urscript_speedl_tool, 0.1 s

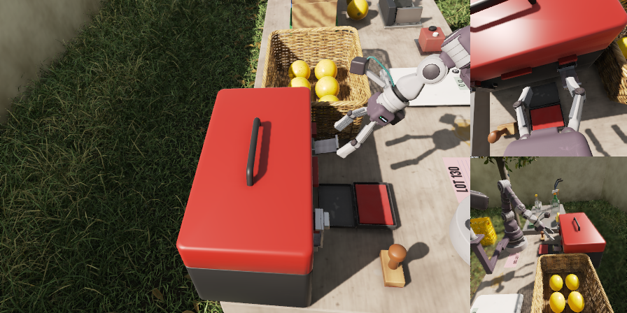R 142 484 509, -65 75 9, 13 0 99, 62. Camera 636, -9 70 70, 99 13 0

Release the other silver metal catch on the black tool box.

speedl(in_tool([0.028, -0.210, -0.010, 0.00, 0.00, 0.00]), a=5)
rq_move(83)
